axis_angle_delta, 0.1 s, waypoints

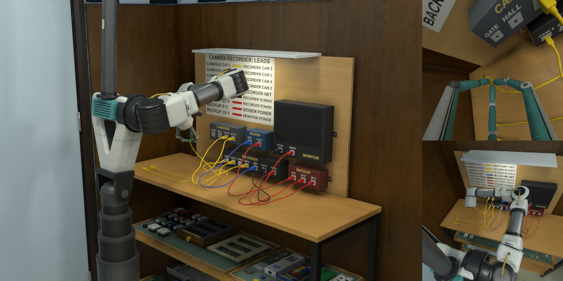R 596 242 145, 58 40 -70, -58 -40 -71, 8, tips 0 -13 199, 7 4 198, -8 4 199. Base. Camera -1025 -1635 717, 66 71 -23, 73 -68 -1

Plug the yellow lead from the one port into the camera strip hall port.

position: -1.1 -3.9 2.5; rotation: -0.03 0.01 -1.00 16.2; gripper: 0.0; thumb: 0.0 0.0 0.0; index: -0.7 -0.1 -0.2; middle: 0.7 0.0 -0.2
base: 0.0 0.0 0.0
